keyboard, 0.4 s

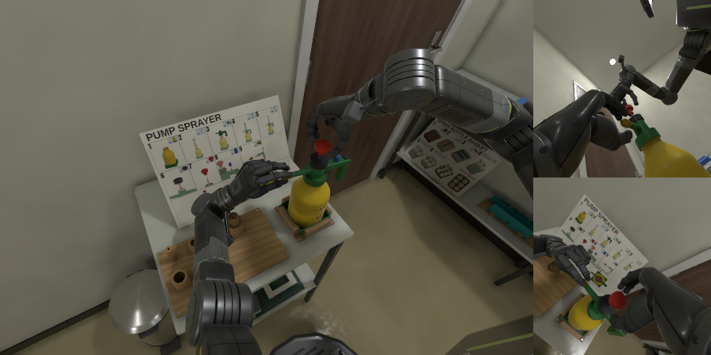R 148 394 441, 0 100 0, -64 0 77, 50, tips 15 14 124, 24 79 126, 6 79 126, -10 41 64, -22 40 58. L 60 482 411, 94 0 34, -6 99 16, 27, tips 15 -26 124, 24 -68 125, 6 -68 125, -10 -41 65, -22 -39 58. Base. Camera 703, 3 76 64, 100 -3 0

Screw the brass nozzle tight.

R> d24 r31 w12 q2 ring 0 0 1 L> a38 r6 s14 ring 0 1 1
